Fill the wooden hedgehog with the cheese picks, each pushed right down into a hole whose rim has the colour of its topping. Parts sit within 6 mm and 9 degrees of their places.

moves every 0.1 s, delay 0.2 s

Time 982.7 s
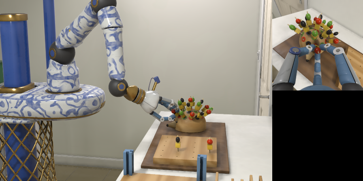C512 R540604637586545525515524404015t500485646i513507647m486508646e473498645

Rt500498500i501501500m498501500
Rt500498500i502501500m498501500
Rt500497500i503502500m497502500
Ri504502500m498501500
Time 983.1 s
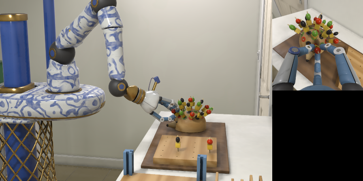C512 R540604637586545525515524404018t500483646i514508647m484509646e473498645

Rt500498500i503502500m499501500
R497498499
R493495498
R488493496
R484491493t500499500
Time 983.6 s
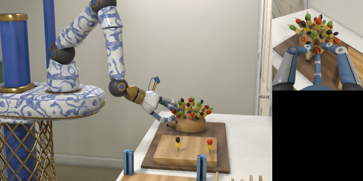C512 R540604637586545525515524404025t500480646i518510647m482510646e473498645

R484489486500499501500
R485489477498499501500
R488489468496499502500
R492489458495498504500
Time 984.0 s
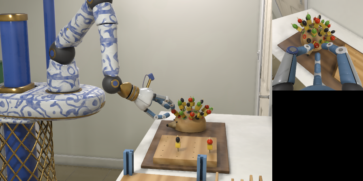C512 R533600634585546525515524404025t500479646i518510647m482510646e468495645

R495490453493496506500
R498491449491495507500
R500492450490495509500
R502494450489495511500
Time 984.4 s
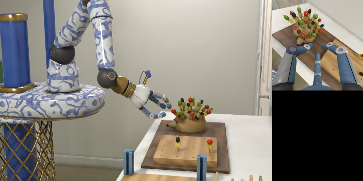C512 R529595614580554524519516403025t500479646i518510647m482510646e464493642

R503495452488496512500
R504496455488497513500
R505497457487498513500
R506500459486499512500e517515501
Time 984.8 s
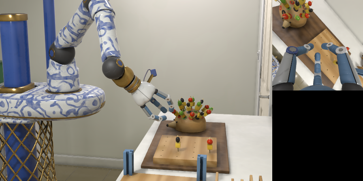C512 R529594595570569521524505403026t500479646i518510647m482510646e467496641

R507503461486500511500
R508507464487501510500
R508510474490501507500
R506511486494501504500
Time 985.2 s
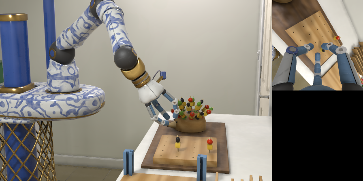C512 R531594574553585506528490404026t500479646i518510647m482510646e475505639

R504509494496500502500
R503508498498500501500
R503506500
R502505500
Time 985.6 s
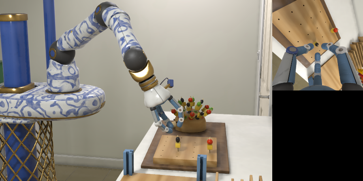C512 R533599568547588499528484405026t500479646i518510647m482510646e477510639

R501503500
hold
hold
R502503500t500498500i502501500m498501500
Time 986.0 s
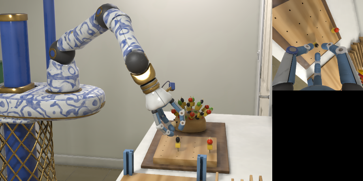C512 R533600568547588499528484405026t500479646i518510647m482510646e478511638

R503508500
R505514499
R506517499i501501500m499501500
R506516499500500501500
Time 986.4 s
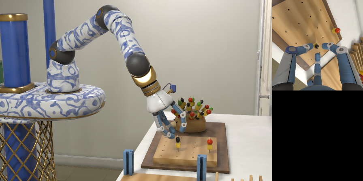C512 R534603568547588499528484405029t500477646i520511647m481511646e478512638

R504511500
R502506500
R501503500
hold
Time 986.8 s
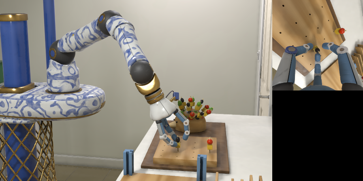C512 R536609568546589499528484405030t500477646i520512647m480512646e480517636

hold
R500500500
hold
Rt500502500i497499500m502499500
Rt500504500i495497500m504498500
hold
Rt500504500i495497499m504498500
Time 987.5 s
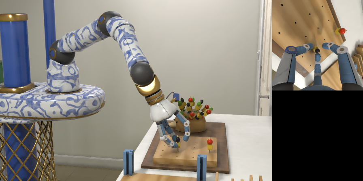C512 R537610567546589499528484405030t500477646i520512647m480512646e480517636

Rt500504500i495497499m504497500
Rt500504500i496497500m504497500
Rt500504500i496498500m504497500
Rt500499500i496498500m499500500
